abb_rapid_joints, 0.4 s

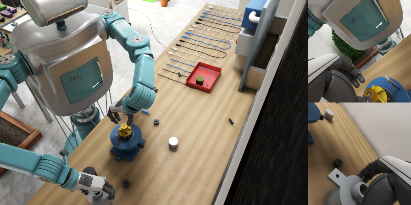R joints 98 54 -97 86 95 -43 -11, 607 -265 73, 1 1 -100, 77 64 2, 71, tips 15 3 124, 21 89 126, 4 90 125. L joints 106 -9 -92 37 130 -106 -108, 490 -38 175, 0 0 -100, 94 35 0, 32, tips 15 -23 124, 21 -70 125, 4 -71 125. Torso joints 231. Camera 1016 -354 920, -50 46 -73, 70 71 -3
T_ROB_R: MoveAbsJ [97.9,54.2,-97.1,86.3,95.4,-42.7,-10.7], vmax, fine, tool0;
T_ROB_R: g_MoveTo 71.5;
T_ROB_R: Set_thumb [15.1,3.1,124.3];
T_ROB_R: Set_index [21.1,89.4,125.6];
T_ROB_R: Set_middle [3.9,89.7,124.7];
T_ROB_L: MoveAbsJ [106.3,-9.0,-91.7,37.3,130.3,-105.9,-107.6], vmax, fine, tool0;
T_ROB_L: g_MoveTo 31.7;
T_ROB_L: Set_thumb [15.3,-23.5,124.3];
T_ROB_L: Set_index [21.2,-69.8,125.2];
T_ROB_L: Set_middle [3.6,-70.6,125.3];
Set_torso [231.4];

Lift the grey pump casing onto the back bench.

T_ROB_R: MoveAbsJ [97.2,53.9,-97.5,86.2,95.0,-42.5,-11.0], vmax, fine, tool0;
T_ROB_R: g_MoveTo 77.0;
T_ROB_R: Set_thumb [15.1,1.5,124.2];
T_ROB_R: Set_index [21.1,92.3,125.5];
T_ROB_R: Set_middle [4.0,92.8,124.7];
T_ROB_L: MoveAbsJ [106.4,-9.0,-91.7,37.2,130.3,-105.9,-107.6], vmax, fine, tool0;
T_ROB_L: g_MoveTo 31.5;
T_ROB_L: Set_thumb [15.4,-22.8,124.3];
T_ROB_L: Set_index [21.2,-70.5,125.2];
T_ROB_L: Set_middle [3.6,-70.3,125.2];
